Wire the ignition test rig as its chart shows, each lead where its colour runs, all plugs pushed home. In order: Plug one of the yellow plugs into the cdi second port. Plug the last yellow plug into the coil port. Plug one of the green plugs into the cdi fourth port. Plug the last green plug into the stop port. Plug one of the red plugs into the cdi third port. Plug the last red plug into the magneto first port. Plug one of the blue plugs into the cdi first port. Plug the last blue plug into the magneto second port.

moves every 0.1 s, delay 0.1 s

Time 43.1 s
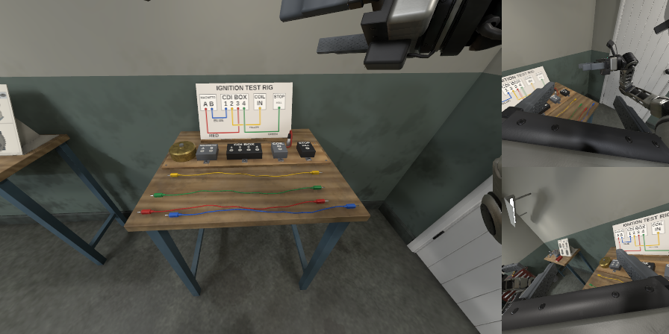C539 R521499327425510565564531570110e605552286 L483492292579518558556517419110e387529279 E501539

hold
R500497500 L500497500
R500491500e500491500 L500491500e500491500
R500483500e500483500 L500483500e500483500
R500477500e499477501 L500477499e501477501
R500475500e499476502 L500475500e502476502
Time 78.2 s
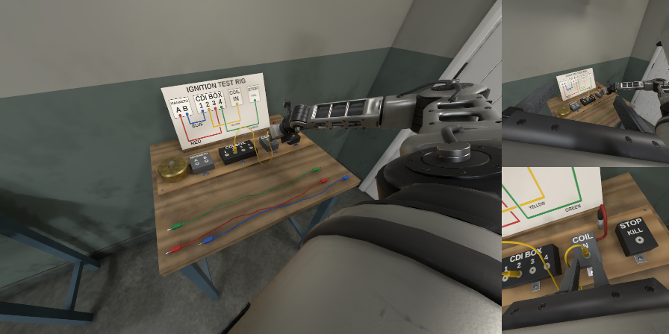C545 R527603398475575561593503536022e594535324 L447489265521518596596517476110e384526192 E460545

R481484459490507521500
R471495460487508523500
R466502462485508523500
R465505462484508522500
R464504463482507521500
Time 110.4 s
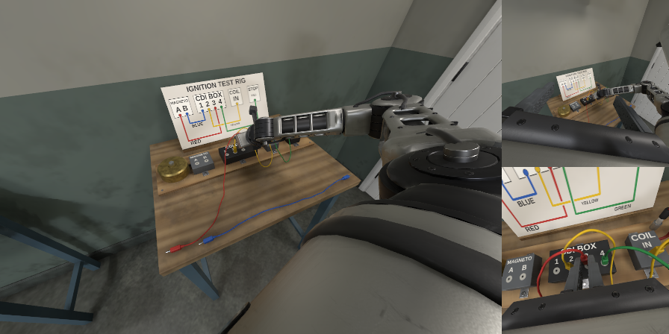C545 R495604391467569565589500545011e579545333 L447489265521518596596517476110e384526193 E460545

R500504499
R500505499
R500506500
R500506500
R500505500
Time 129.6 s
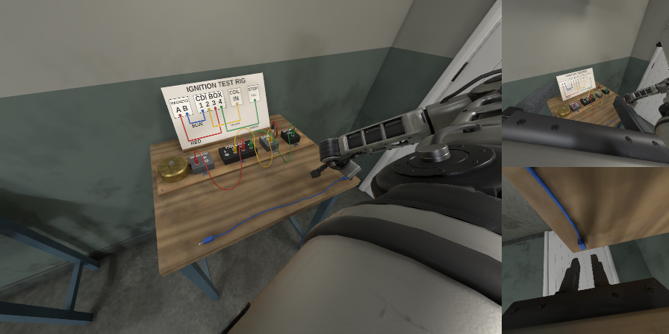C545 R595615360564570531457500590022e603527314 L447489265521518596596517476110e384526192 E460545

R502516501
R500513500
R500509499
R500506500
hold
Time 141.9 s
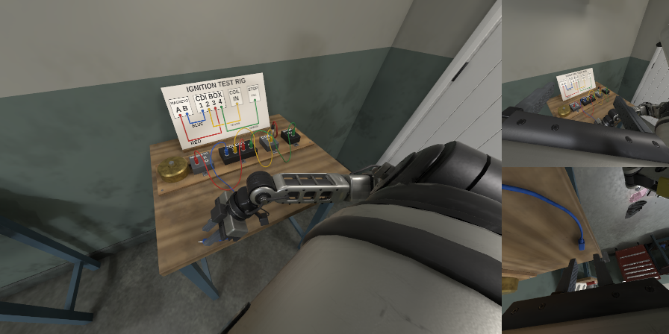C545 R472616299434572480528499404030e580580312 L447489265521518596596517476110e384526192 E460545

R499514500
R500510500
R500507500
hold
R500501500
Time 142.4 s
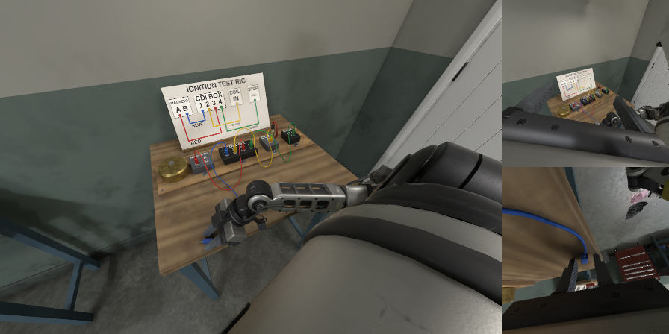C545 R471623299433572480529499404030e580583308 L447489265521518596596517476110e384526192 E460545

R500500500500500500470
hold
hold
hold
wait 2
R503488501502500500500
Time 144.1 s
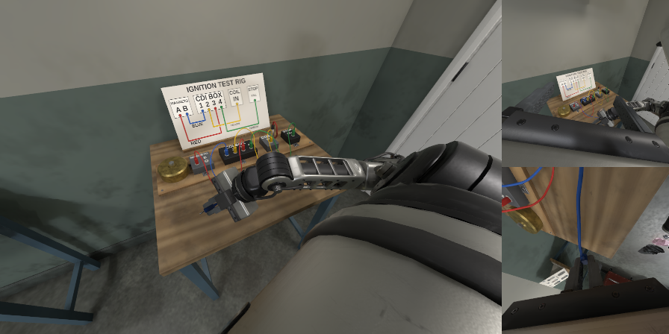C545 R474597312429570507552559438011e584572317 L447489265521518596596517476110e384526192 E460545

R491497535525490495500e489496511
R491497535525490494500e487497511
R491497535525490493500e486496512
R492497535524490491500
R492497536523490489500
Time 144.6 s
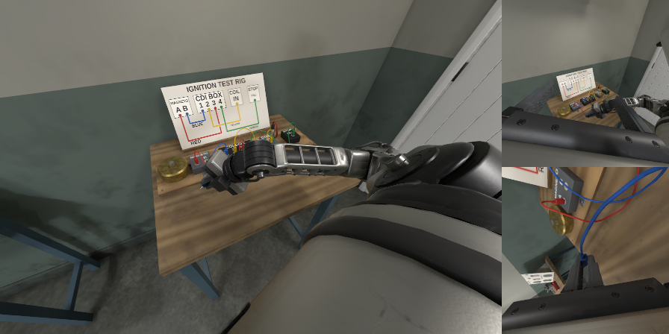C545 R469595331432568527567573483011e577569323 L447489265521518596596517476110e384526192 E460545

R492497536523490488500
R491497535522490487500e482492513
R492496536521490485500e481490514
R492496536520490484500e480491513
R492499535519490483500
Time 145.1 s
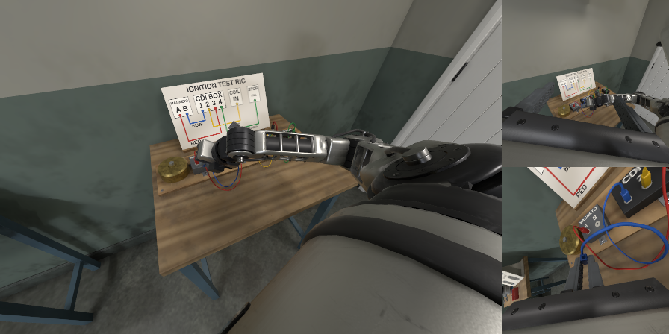C545 R464593352442569544581552526011e568566330 L447489265521518596596517476110e384526192 E460545

R492501535519490482500
R492509533517490481500
R493517529515490481500
R495520520511493486500
R496520511506496493500
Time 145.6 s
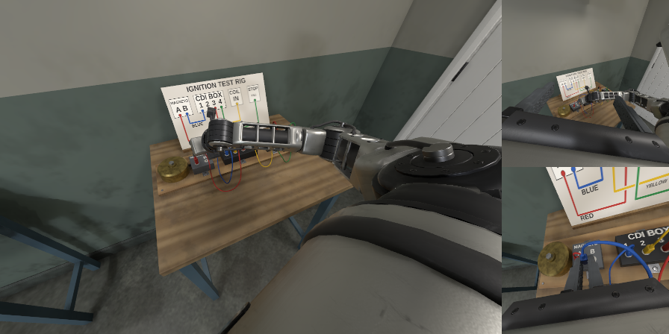C545 R460597370457570557584508553011e556563335 L447489265521518596596517476110e384526192 E460545

R497515505
R499509502
R500504501500500500500
R500502500
hold
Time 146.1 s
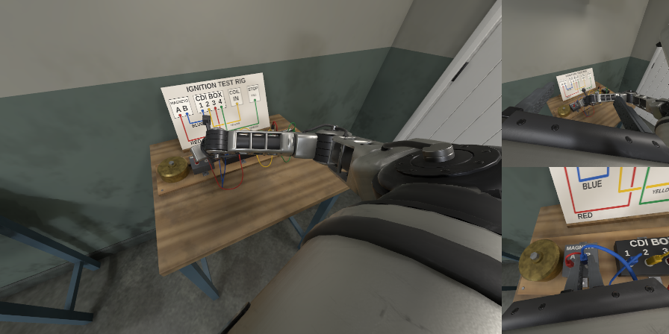C545 R459604374459569560582500557011e553565334 L447489265521518596596517476110e384526192 E460545

hold
hold
R500501500
R501503500
R501504500
R501505501
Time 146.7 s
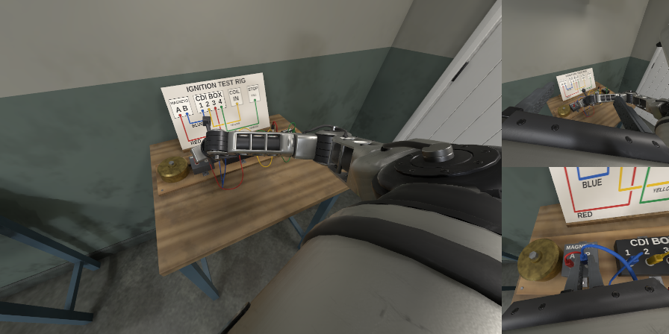C545 R459605373459569560583500556011e553565334 L447489265521518596596517476110e384526192 E460545

R501506500
R500506500
R500506500
R501506500
R501506499
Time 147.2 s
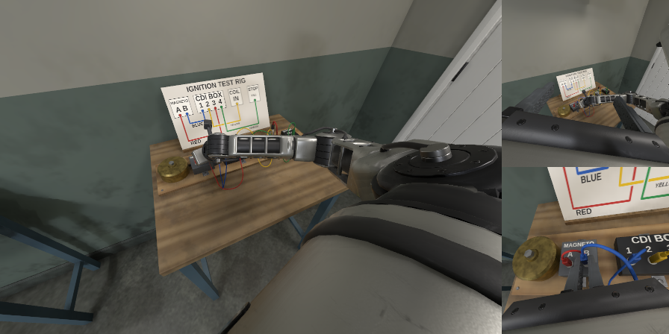C545 R459608374459569560582500557011e553567334 L447489265521518596596517476110e384526193 E460545

R502508499
R502509499
R502510499
R502511499
R502511499
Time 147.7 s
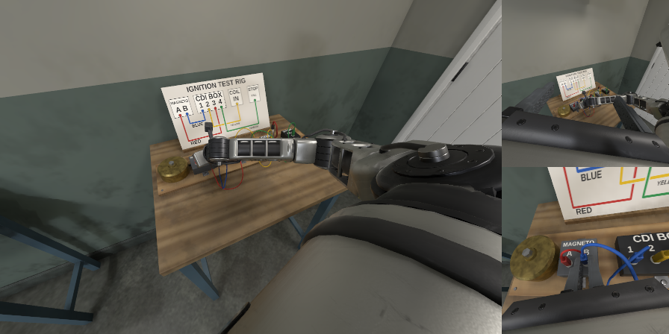C545 R459609374458568561582500557011e553568333 L447489265521518596596517476110e384526193 E460545

R502513499
R502515499
R502517499
R502517499
R502518499
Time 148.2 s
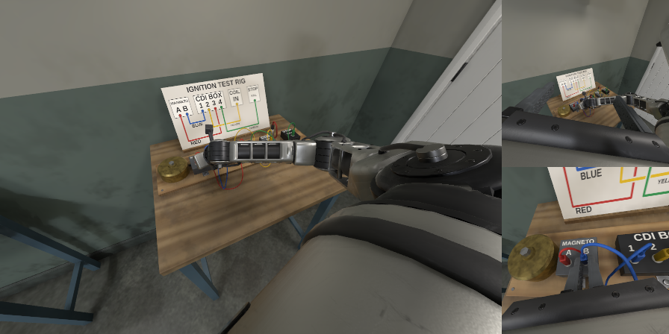C545 R459611374458567561582500557011e553569333 L447489265521518596596517476110e384526193 E460545

R502520499
R499502502500500500500
hold
hold
hold
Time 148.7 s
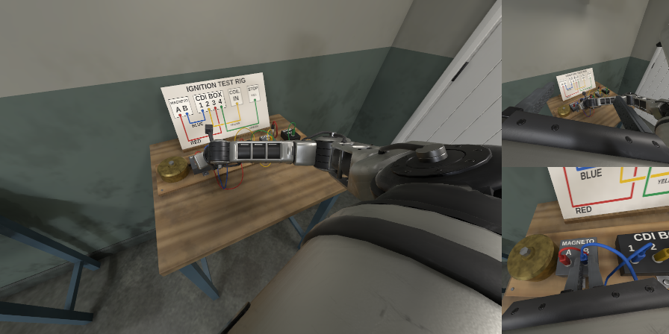C545 R459611374458567561582500557011e553569332 L447489265521518596596517476110e384526193 E460545

hold
hold
R499500501
R499499502
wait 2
R499499501500500501511
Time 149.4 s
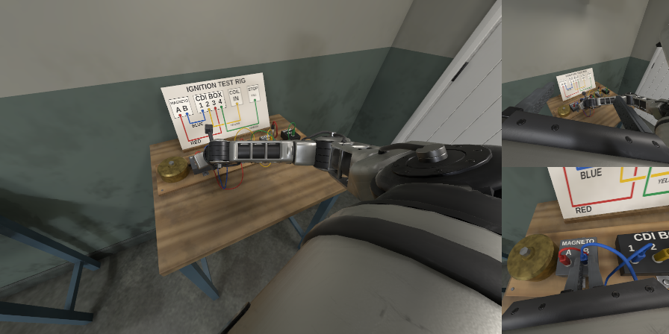C545 R459611374458567561582500557011e553569333 L447489265521518596596517476110e384526193 E460545

hold
hold
hold
R503496497
R508488490
R513479482501500500500
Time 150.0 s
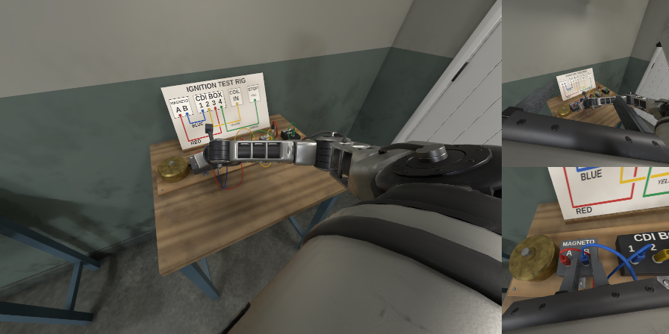C545 R459610373458567561582500557022e554568333 L447489265521518596596517476110e384526192 E460545

R517471474
R518464473501500501540
R516460475501500501540
R512456479501500501540
R509454482501500500522e502483508
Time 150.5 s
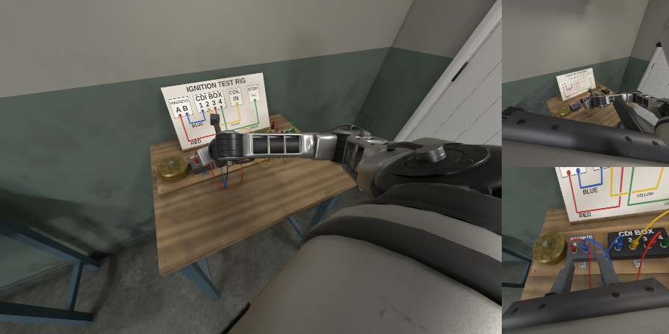C545 R468593360457565562582500557058e563563333 L447489265522518596596517476110e384526192 E460545

R507458486e498483508
R505467490500501500500
R503479494
hold
hold
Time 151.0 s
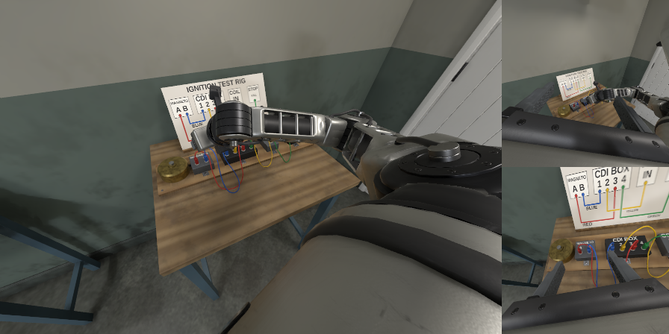C545 R472574353457564563583500556080e563557336 L447489265521518596596517476110e384526192 E460545

R499500500
hold
hold
hold
hold
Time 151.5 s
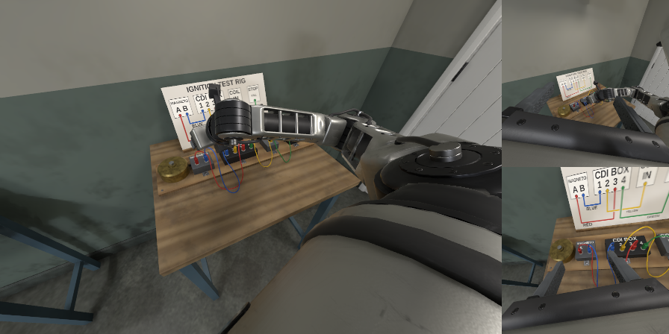C545 R471573353457564563583500556080e562557336 L447489265521518596596517476110e384526192 E460545

hold
hold
hold
hold
hold
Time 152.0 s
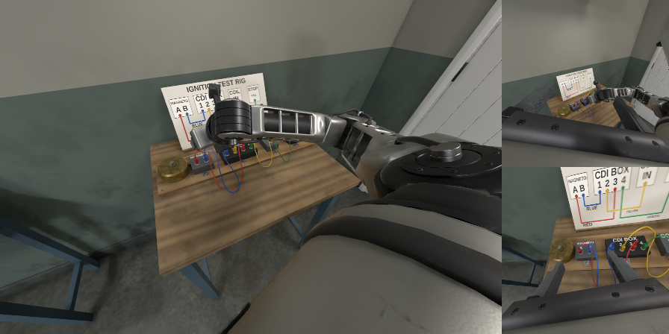C545 R471573353457564563583500556080e562557336 L447489265521518596596517476110e384526192 E460545

done
